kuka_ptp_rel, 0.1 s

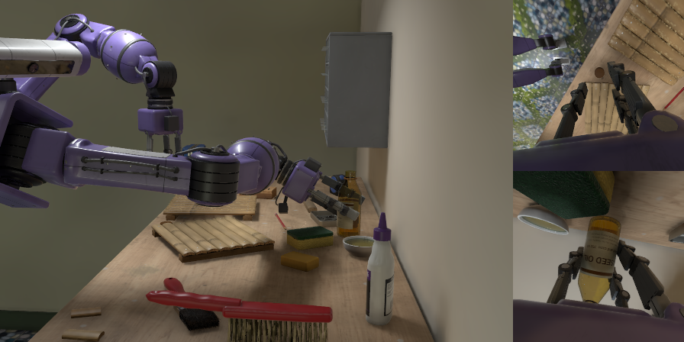R joints 98 65 -62 89 22 -89 92, 814 -351 75, 63 -61 -47, 70 72 0, 52. L joints 164 55 -113 114 -55 69 172, 483 -6 144, 0 0 -100, 99 13 0, 46. Torso joints 337. Camera -132 -1365 413, 55 82 -18, 83 -55 0

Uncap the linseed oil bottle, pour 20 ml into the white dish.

R: PTP_REL {A1 -0.28, A2 -0.17, A3 -0.04, A4 -0.11, A5 -0.25, A6 0.13, A7 0.22}
R: GRIP(46.0)
